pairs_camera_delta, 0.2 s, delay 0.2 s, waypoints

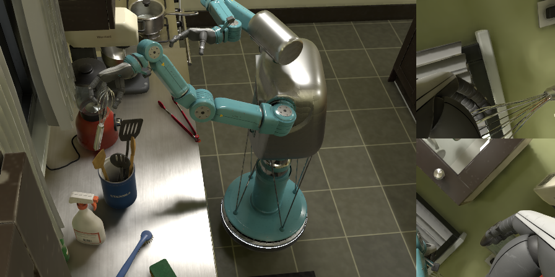R -78 -332 1814, -40 68 -62, -91 -36 20, 96, tips 15 -12 123, 21 106 124, 4 106 125. L -325 -114 1569, -17 96 -23, 98 19 8, 45, tips 16 -14 124, 22 -73 125, 4 -74 125. Camera 1592, 4 -65 -76

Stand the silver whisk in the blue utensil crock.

R: position x=+0 y=+0 z=+0 | L: position x=-26 y=+30 z=+28 rotation rx=-2.5 ry=+4.5 rz=-6.4 grip=-14 thumb thumb_x=+4 thumb_y=-40 thumb_z=-12 index index_x=-2 index_y=+23 index_z=-6 middle middle_x=+1 middle_y=+16 middle_z=-5
